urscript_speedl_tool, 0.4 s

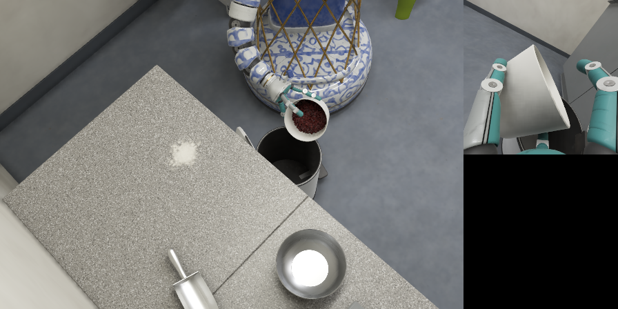R 127 1796 926, 73 20 -65, -67 9 -73, 138, tips 0 -68 153, 60 35 147, -79 53 140. Camera 2299, -6 92 39, 100 7 0

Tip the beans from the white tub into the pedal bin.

speedl(in_tool([0.000, 0.000, 0.000, 0.00, 0.00, 0.00]), a=5)
rq_move(33)
set_thumb([0.000, 0.000, 0.000])
set_index([0.000, 0.000, 0.000])
set_middle([0.000, 0.000, 0.000])
